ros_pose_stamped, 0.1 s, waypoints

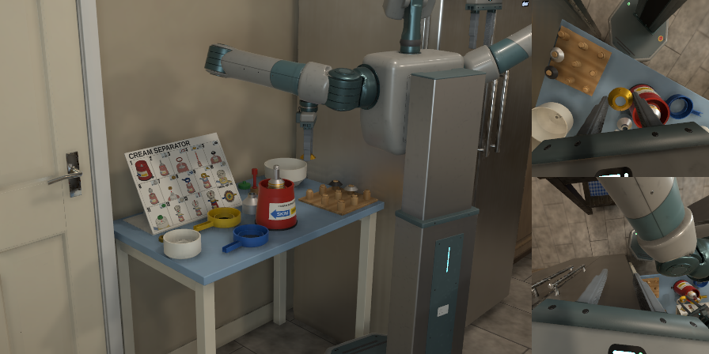R 132 -397 619, 0 0 -100, 0 100 0, 60. L 404 128 224, -1 0 -100, -77 64 1, 57. Base. Camera -1439 1388 883, 82 -48 -32, -51 -86 0
right_pose: {position: {x: 0.1317, y: -0.3967, z: 0.6185}, orientation: {x: 0.000, y: -1.000, z: -0.002, w: 0.002}}
right_gripper: {position: 0.0597}
left_pose: {position: {x: 0.4039, y: 0.1277, z: 0.2245}, orientation: {x: 0.422, y: -0.907, z: -0.001, w: 0.003}}
left_gripper: {position: 0.0567}
base: {forward: 0.0000, left: 0.0000, turn_left: 0.000}

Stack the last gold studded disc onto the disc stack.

right_pose: {position: {x: 0.1315, y: -0.3961, z: 0.6185}, orientation: {x: 0.000, y: -1.000, z: -0.001, w: 0.000}}
left_pose: {position: {x: 0.4012, y: 0.2220, z: 0.2445}, orientation: {x: 0.425, y: -0.905, z: -0.006, w: 0.000}}
left_gripper: {position: 0.0527}
base: {forward: -0.0001, left: 0.0002, turn_left: 0.000}
